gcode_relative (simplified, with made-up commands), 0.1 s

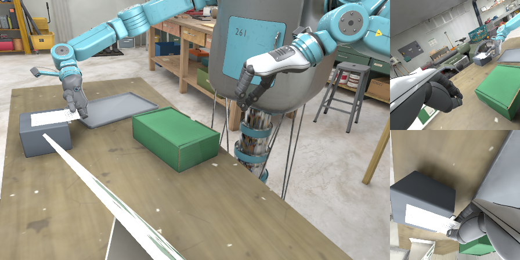R 599 -246 79, 46 89 0, -30 16 -94, 0, tips 15 38 124, 16 55 126, 6 44 75. L 430 183 199, 8 -32 -95, -90 39 -21, 0, tips 15 -41 124, 22 -51 125, 4 -50 125. Base. Camera 898 458 404, -67 -58 -46, -68 73 6

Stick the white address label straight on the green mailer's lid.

T1 G91 G1 X-0.4 Y0.0 Z2.9
T1 M100 (thumb) 0.0 1.2 0.0
